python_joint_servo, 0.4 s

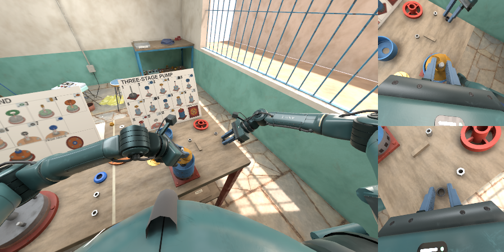R joints 77 55 -108 75 -43 47 -85, 517 -263 17, 13 63 -77, 98 -22 -1, 30. L joints 58 31 -72 127 -132 71 29, 384 -30 144, 33 -54 -77, -86 -51 -1, 24. Torso joints 396. Base. Camera 111 -12 529, 72 -11 -68, -15 -99 0
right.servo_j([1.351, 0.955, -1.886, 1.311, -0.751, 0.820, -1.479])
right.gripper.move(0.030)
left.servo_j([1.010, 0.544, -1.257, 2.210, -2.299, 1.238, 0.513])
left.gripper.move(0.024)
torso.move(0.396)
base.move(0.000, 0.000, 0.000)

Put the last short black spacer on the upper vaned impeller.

right.servo_j([1.352, 0.956, -1.886, 1.312, -0.752, 0.818, -1.478])
right.gripper.move(0.012)
left.servo_j([0.897, 0.561, -1.323, 2.153, -2.430, 1.129, 0.478])
left.gripper.move(0.014)
